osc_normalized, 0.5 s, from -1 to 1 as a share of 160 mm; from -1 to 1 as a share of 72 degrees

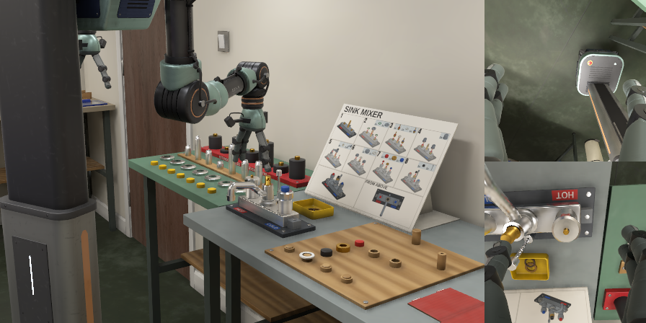R 421 -212 138, 1 0 -100, 45 89 0, 124, tips 0 -71 147, 12 69 148, -12 70 148. L 411 362 322, 0 0 -100, 0 -100 0, 126, tips 0 75 145, 12 -74 147, -12 -74 147. Base. Camera -973 -981 531, 84 48 -24, 50 -87 0

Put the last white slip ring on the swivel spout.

[-0.021, -0.022, 0.043, 0.000, 0.000, 0.000, -0.89, 0.000, 0.052, -0.001, 0.000, -0.050, 0.001, 0.000, -0.050, 0.001, 0.000, 0.000, 0.000, 0.000, 0.000, 0.000, -1.00, 0.000, 0.000, 0.000, 0.000, 0.000, 0.000, 0.000, 0.000, 0.000, 0.000, 0.000, 0.000]
